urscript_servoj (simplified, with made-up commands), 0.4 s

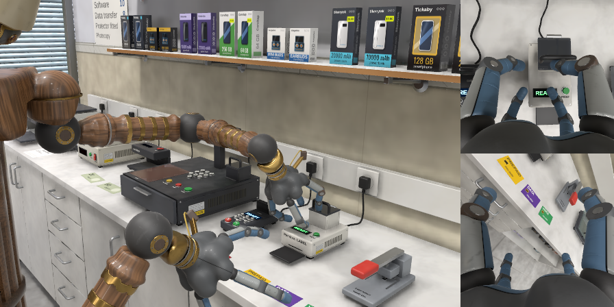R joints 59 34 -57 133 57 -90 77, 650 -164 1010, 56 55 -62, 75 -65 11, 195, tips 0 -110 179, 109 0 179, 0 109 179, -109 0 179. L joints 43 85 -88 103 -131 98 55, 808 295 985, 45 39 -80, 89 -10 45, 76, tips 0 49 179, 47 0 179, 0 -46 179, -46 0 179. Torso joints 257. Camera 688 -1037 1531, -7 96 -26, 100 8 0
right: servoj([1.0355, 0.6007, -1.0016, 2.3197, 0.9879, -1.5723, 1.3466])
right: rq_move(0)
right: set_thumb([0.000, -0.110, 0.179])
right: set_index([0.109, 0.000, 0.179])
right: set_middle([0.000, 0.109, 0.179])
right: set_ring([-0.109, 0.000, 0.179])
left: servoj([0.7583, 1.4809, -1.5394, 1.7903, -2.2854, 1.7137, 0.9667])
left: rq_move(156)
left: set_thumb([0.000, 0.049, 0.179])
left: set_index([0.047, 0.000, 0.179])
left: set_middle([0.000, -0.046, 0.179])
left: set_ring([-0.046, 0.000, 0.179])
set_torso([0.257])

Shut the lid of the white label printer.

right: servoj([1.0326, 0.6058, -0.9978, 2.3227, 0.9914, -1.5744, 1.3526])
left: servoj([0.7433, 1.4919, -1.5004, 1.7586, -2.2151, 1.7462, 0.9131])
left: rq_move(165)
left: set_thumb([0.000, 0.042, 0.179])
left: set_index([0.047, -0.001, 0.179])
left: set_middle([0.000, -0.047, 0.179])
set_torso([0.255])
